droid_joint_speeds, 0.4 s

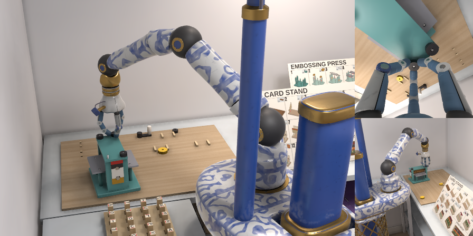R joints -23 48 6 71 -5 62 29, 571 259 163, -1 0 -100, 100 2 -1, 19, tips 0 -17 147, 15 8 146, -16 8 146. Torso joints 577. Base. Camera -883 790 935, 80 -43 -43, -48 -88 -1

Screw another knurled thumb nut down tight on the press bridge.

[-0.29, 0.01, -0.50, -0.01, 0.41, 0.02, 1.96, 0.97, 0.000, 0.000, 0.000, 0.000, 0.000, 0.000, 0.000, 0.000, 0.000, 0.000, 0.000, 0.000, 0.000]
